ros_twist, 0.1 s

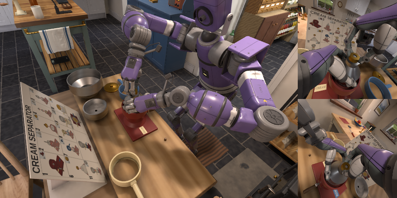R 543 25 217, 0 0 -100, 81 59 0, 23, tips 15 27 124, 24 65 125, 6 66 125, -10 41 57. L 542 30 161, 0 -79 -62, -100 0 0, 83, tips 15 3 125, 21 -94 126, 4 -96 125, -13 -92 121. Base. Camera 788 495 667, -41 -60 -69, -84 54 4

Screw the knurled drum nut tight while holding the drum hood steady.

right_twist: {linear: {x: -0.005, y: 0.007, z: 0.000}, angular: {x: 0.01, y: 0.00, z: -1.96}}
right_gripper: {position: 0.008}
right_thumb: {thumb_x: 0.000, thumb_y: 0.000, thumb_z: 0.000}
right_index: {index_x: 0.000, index_y: 0.000, index_z: 0.000}
right_middle: {middle_x: 0.000, middle_y: 0.000, middle_z: 0.000}
right_ring: {ring_x: 0.000, ring_y: 0.000, ring_z: 0.000}
left_twist: {linear: {x: 0.000, y: 0.000, z: 0.000}, angular: {x: 0.00, y: 0.00, z: 0.00}}
left_gripper: {position: 0.068}
left_thumb: {thumb_x: 0.000, thumb_y: 0.000, thumb_z: 0.000}
left_index: {index_x: 0.000, index_y: 0.000, index_z: 0.000}
left_middle: {middle_x: 0.000, middle_y: 0.000, middle_z: 0.000}
left_ring: {ring_x: 0.000, ring_y: 0.000, ring_z: 0.000}
cmd_vel: {linear: {x: 0.000, y: 0.000}, angular: {z: 0.00}}
